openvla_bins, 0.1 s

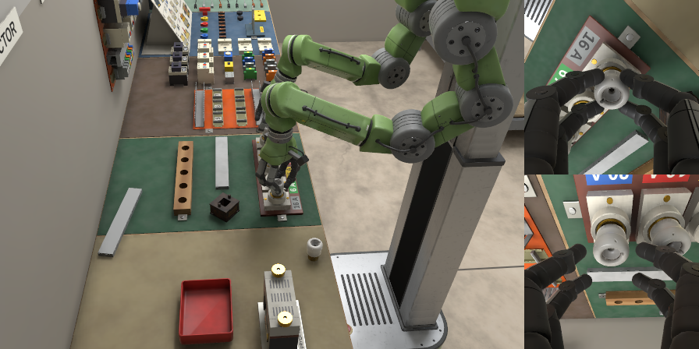R 7 -150 1477, -36 73 58, 8 64 -76, 49, tips 18 -33 147, 18 32 146, -18 31 146, -18 -30 146. L 40 23 1291, -2 77 64, -74 42 -53, 14, tips 19 15 145, 18 -15 145, -18 -15 145, -18 15 145. Base. Camera 927, 2 -77 -64

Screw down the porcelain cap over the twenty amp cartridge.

130 128 129 129 135 120 98 128 128 128 128 128 128 128 128 128 128 128 128 128 128 128 128 158 154 0 128 128 128 128 128 128 128 128 128 128 128 128 128 128 128
